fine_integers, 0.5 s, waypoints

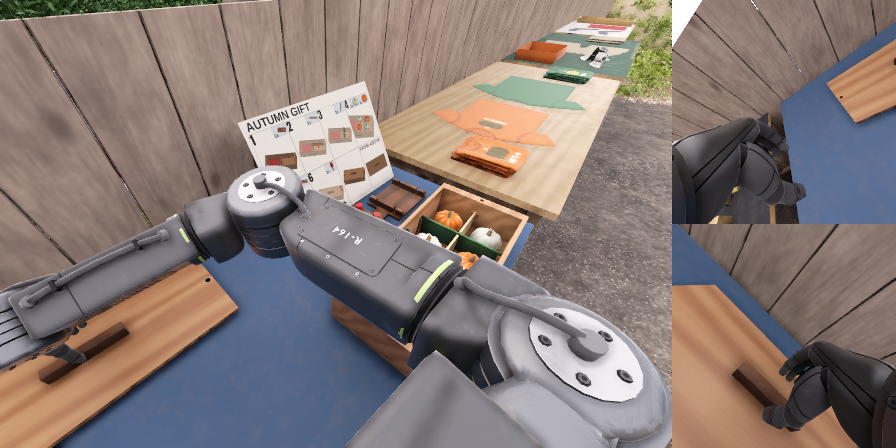R 536 150 60, 5 1 -100, 98 18 5, 43, tips 13 11 105, 17 67 105, 3 68 105, -10 68 102, -23 69 92. L 282 459 191, 0 0 -100, -92 -40 0, 44, tips 13 -11 105, 17 -67 105, 3 -68 105, -11 -68 102, -24 -70 92. Base. Head -40 43. Camera 116 -51 506, 56 -47 -68, -64 -76 0
53575,15017,5999,19865,23876,556,4329,1277,1148,10470,1726,6723,10531,338,6751,10541,-1046,6785,10222,-2316,6950,9181,28232,45871,19131,26238,-17276,-19,4432,1272,-1082,10453,1750,-6737,10539,301,-6811,10523,-1070,-6798,10199,-2363,-6995,9208,0,0,0,-7009,7489

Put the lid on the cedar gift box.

53503,14902,3749,19864,23879,553,2957,1284,1906,10423,1724,6284,10532,340,6421,10541,-1044,6438,10223,-2317,6705,9181,28230,45890,19123,26242,-17276,-21,4456,1282,-1063,10453,1745,-6716,10541,305,-6783,10524,-1068,-6814,10200,-2353,-6995,9208,-14,-14,0,-7004,7490
